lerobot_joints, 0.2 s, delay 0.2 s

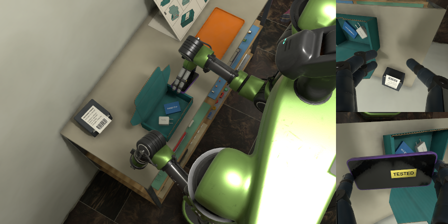R joints 4 -5 102 -17 -93 -94, 443 -224 935, 5 38 -92, -1 92 38, 126, tips 0 -79 143, 12 80 143, -12 79 144. L joints -15 -16 119 -26 -93 -74, 409 148 982, 27 -30 -91, 7 95 -30, 53, tips 0 35 145, 12 -35 146, -12 -34 147. Torso joints 798. Base. Camera 83 360 2325, 23 -28 -93, -84 -54 -5
{"right_j1.pos": 3.9, "right_j2.pos": -4.9, "right_j3.pos": 102.0, "right_j4.pos": -17.2, "right_j5.pos": -92.9, "right_j6.pos": -94.4, "right_grip.pos": 100, "right_thumb_x.pos": 0.0, "right_thumb_y.pos": -79.2, "right_thumb_z.pos": 143.0, "right_index_x.pos": 11.5, "right_index_y.pos": 79.6, "right_index_z.pos": 143.3, "right_middle_x.pos": -11.5, "right_middle_y.pos": 79.2, "right_middle_z.pos": 143.7, "left_j1.pos": -15.3, "left_j2.pos": -16.3, "left_j3.pos": 118.9, "left_j4.pos": -25.7, "left_j5.pos": -93.2, "left_j6.pos": -74.1, "left_grip.pos": 42, "left_thumb_x.pos": 0.0, "left_thumb_y.pos": 35.4, "left_thumb_z.pos": 145.4, "left_index_x.pos": 11.5, "left_index_y.pos": -34.5, "left_index_z.pos": 146.2, "left_middle_x.pos": -11.5, "left_middle_y.pos": -34.5, "left_middle_z.pos": 146.6, "t1.pos": 798.4, "forward.pos": 0.0, "left.pos": 0.0, "turn_left.pos": 0.0}

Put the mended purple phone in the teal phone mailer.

{"right_j1.pos": -13.0, "right_j2.pos": -2.5, "right_j3.pos": 97.8, "right_j4.pos": -19.5, "right_j5.pos": -96.3, "right_j6.pos": -78.1, "right_grip.pos": 100, "right_thumb_x.pos": 0.0, "right_thumb_y.pos": -60.9, "right_thumb_z.pos": 149.7, "right_index_x.pos": 11.5, "right_index_y.pos": 65.2, "right_index_z.pos": 148.7, "right_middle_x.pos": -11.5, "right_middle_y.pos": 62.2, "right_middle_z.pos": 149.7, "left_j1.pos": -15.3, "left_j2.pos": -16.3, "left_j3.pos": 118.9, "left_j4.pos": -25.7, "left_j5.pos": -93.2, "left_j6.pos": -74.1, "left_grip.pos": 42, "left_thumb_x.pos": 0.0, "left_thumb_y.pos": 35.7, "left_thumb_z.pos": 144.8, "left_index_x.pos": 11.5, "left_index_y.pos": -34.9, "left_index_z.pos": 146.3, "left_middle_x.pos": -11.5, "left_middle_y.pos": -35.1, "left_middle_z.pos": 146.4, "t1.pos": 798.4, "forward.pos": 0.0, "left.pos": -0.1, "turn_left.pos": 0.0}
